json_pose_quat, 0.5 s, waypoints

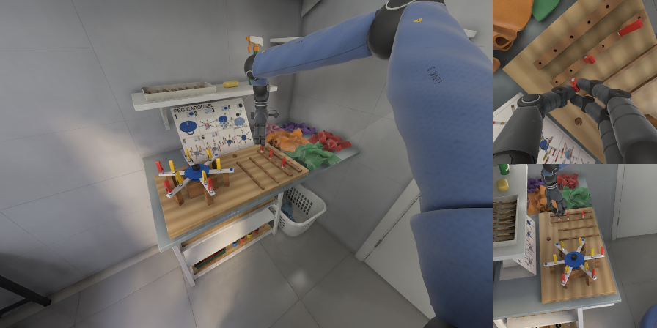R 891 -226 111, -7 -2 -100, -94 33 6, 0, tips 0 -10 175, 15 12 178, -15 1 175. Base. Head -10 35. Camera 144 -20 515, 80 -14 -58, -17 -99 0
{"arm": {"position": [0.891, -0.226, 0.111], "rotation": [0.034, 0.580, -0.814, -0.011], "gripper": 0.000, "thumb": [0.000, -0.010, 0.175], "index": [0.015, 0.012, 0.178], "middle": [-0.015, 0.001, 0.175]}, "base": [0.000, 0.000, 0.000], "head": [-0.171, 0.610]}

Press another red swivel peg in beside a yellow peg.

{"arm": {"position": [0.874, -0.100, 0.150], "rotation": [0.022, 0.349, -0.937, -0.023], "thumb": [0.000, 0.004, 0.168], "index": [0.015, -0.006, 0.170], "middle": [-0.015, -0.004, 0.172]}, "base": [0.000, 0.001, 0.000], "head": [-0.169, 0.611]}
